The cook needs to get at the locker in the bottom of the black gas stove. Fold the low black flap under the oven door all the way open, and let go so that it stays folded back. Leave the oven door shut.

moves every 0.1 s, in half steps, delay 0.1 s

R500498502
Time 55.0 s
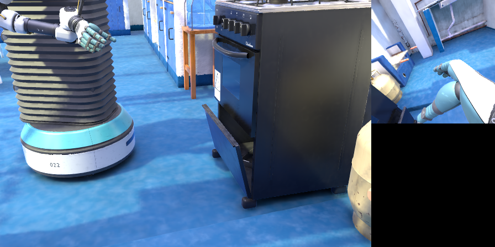C523 R430546557587548487490492401096t515488623i521606624m504606625r487607622l472604602e313519593

R509500504497496504500
R523504507495488507500
R543510509491480513500
R557516511486474518500
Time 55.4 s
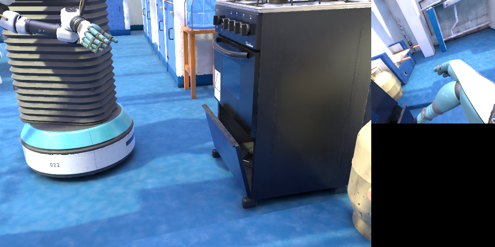C523 R433547558586550490495489401096t515488623i521606624m504606625r487607622l472604602e314520593

R564520515484470519500
R566522517484468519500
R564524517484468519500
R564524515482468519500
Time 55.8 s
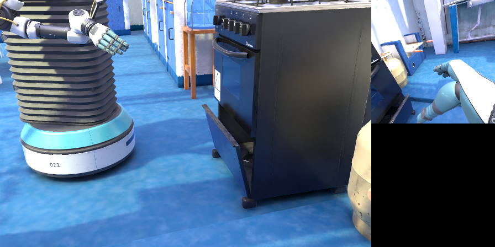C523 R446552561579561502518480404096t515488623i521606624m504606625r487607622l472604602e323526594

R562524514480468516500
R560526514481468515500
R556528513481468515500
R555526513481468513500
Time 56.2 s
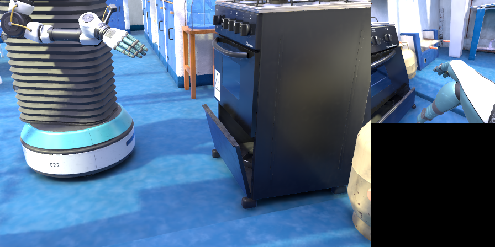C523 R458558564571570510541471413096t515488623i521606624m504606625r487607622l472604602e334533595

R553526511481470513500
R551526510482472511500
R551528510482472511500
R549528510482472509500
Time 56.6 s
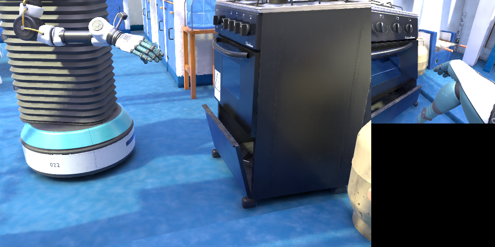C523 R469565566562577515560465428096t515488623i521606624m504606625r487607622l472604602e345537596

R549528510482472509500
R547530509482472509500
R547532511482472509500
R547532511480472508500
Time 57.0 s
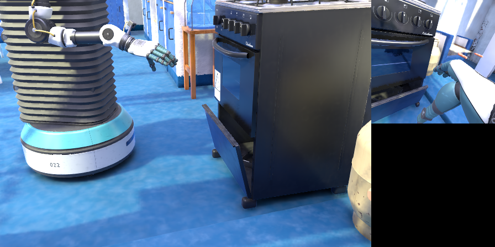C523 R479572568554582517575462446096t515488623i521606624m504606625r487607622l472604602e356539595

R547532511480472508500
R546532513480470506500
R546534513480470506500
R548534516480470506500
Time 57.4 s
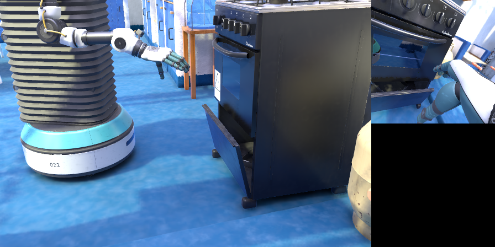C523 R488580570546587516586460467096t515488623i521606624m504606625r487607622l472604602e368540595

R548534516480468508500
R549534518480468508500
R549536518478466506500
R551538520478466506500
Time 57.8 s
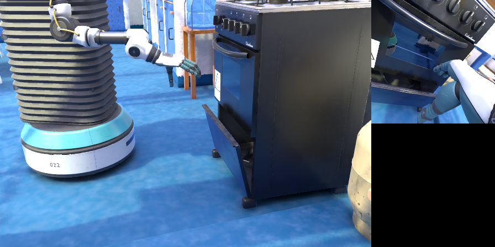C523 R498588573538591513592462492096t515488623i521606624m504606625r487607622l472604602e381538593

R551538522478466506500
R552536527478466506500
R544530525478470506500
R535522521483476505500
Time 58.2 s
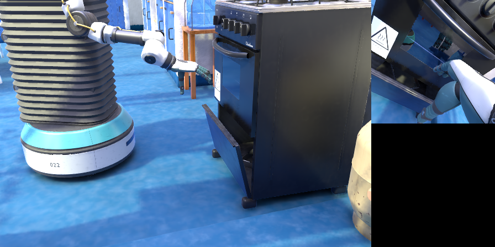C523 R509597577532594508592467520096t515488623i521606624m504606625r487607622l472604602e398534593

R520514514489484502500
hold
R499498504498498500500
hold
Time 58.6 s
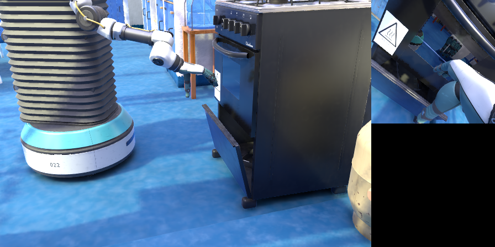C523 R512600579530595505590470530096t515488623i521606624m504606625r487607622l472604602e408529593

hold
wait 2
R498494502
R498492502
R498492502
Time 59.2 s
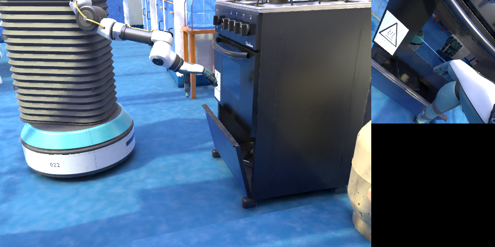C523 R512600580530595504590470531096t515488623i521606624m504606625r487607622l472604602e408529594

hold
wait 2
R498506502e502508498
R496520501500500502500e500526500
R494540501e496550499
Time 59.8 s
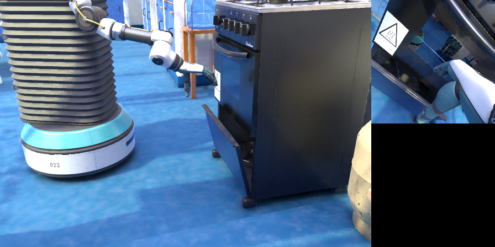C523 R512600580530595504590470531096t515488623i521606624m504606625r487607622l472604602e408530594

R496550501e494564499
R496560501e496568497
R498554502500500500500e498566498
R500544502e496566499
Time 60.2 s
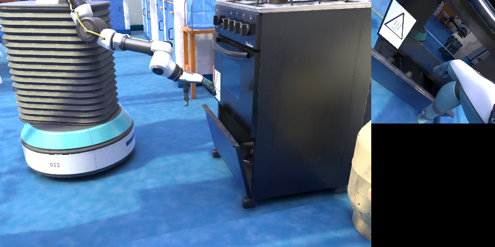C523 R511611580528596504591472531096t515488623i521606624m504606625r487607622l472604602e406541594

R498540502e494568499
R498538502e494568499
R500536500e494566499
R500536500e496566497
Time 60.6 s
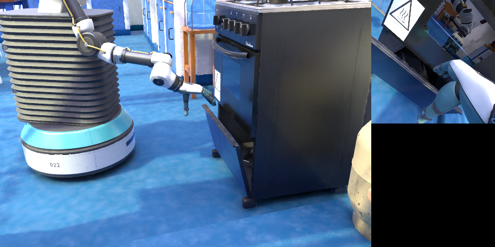C523 R511621580528596505591472531096t515488623i521606624m504606625r487607622l472604602e405555594

R500536500e496566497
R502534502e496566497
R502534500e496566497
R504528501e496566497
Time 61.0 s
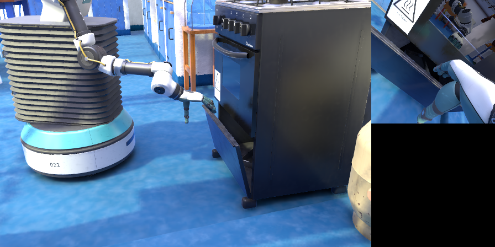C523 R511629580528596504591472531096t515488623i521606624m504606625r487607622l472604602e403569593

R506514501498500498500e495564495
R506498501499500496500e497540495
R502490500
R502488498
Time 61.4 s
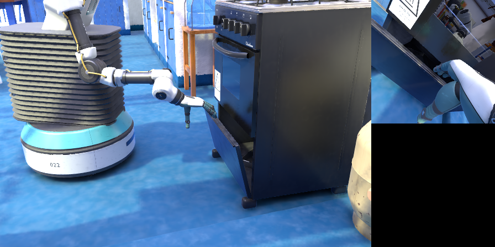C523 R512634580529596504591471531096t515488623i521606624m504606625r487607622l472604602e402581593

hold
hold
hold
R519504506
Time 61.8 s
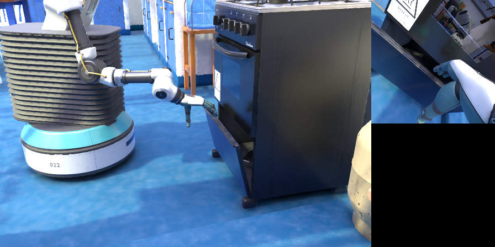C523 R512633580530595504590470531096t515488623i521606624m504606625r487607622l472604602e402581593

R541510508
R553520511
R549532512500500502500
R537538509
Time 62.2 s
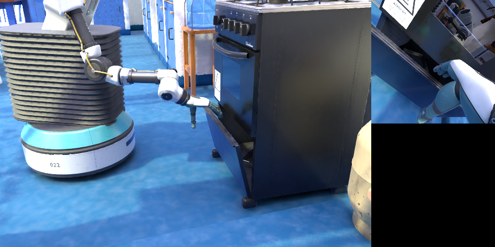C523 R519635581530595504590470531096t515488623i521606624m504606625r487607622l472604602e410578594

R525538507
R509538504
R496536499
R480530496
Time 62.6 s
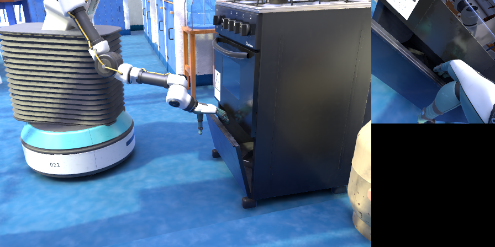C523 R525644582529596504591471531096t515488623i521606624m504606625r487607622l472604602e420574595

R467522493
R453522493499500504500
R449518492499500506500i500495502
R443516489496500507500i500494502
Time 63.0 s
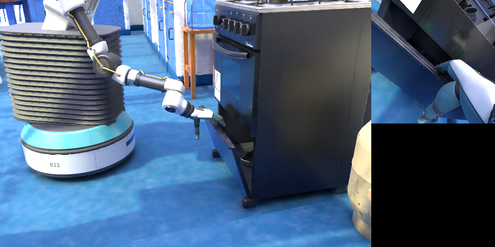C523 R520648581530595504591471531096t515488623i521610623m504606625r487607622l472604602e416576594

R437518487495500507500i500494502
R431524486494500509500
R431526486496500509500
R433530487496500509500
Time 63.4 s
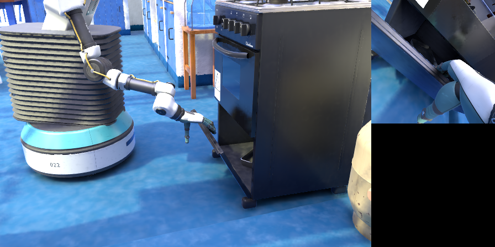C523 R509652578525597502592475531096t515488623i521605624m504606625r487607622l472604602e406579593

R435534487494500509500
R439538488494500509500
R443542489494500509500i501496501
R449546490496500509500
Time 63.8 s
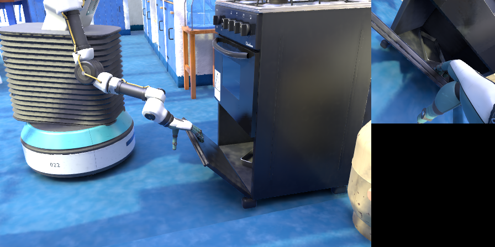C523 R496660576519598498593482532096t515488623i521606624m504606625r487607622l472604602e398581592

R451550492496500509500
R458548494494500509500
R462550495494500509500
R470546496496500507500i500497501
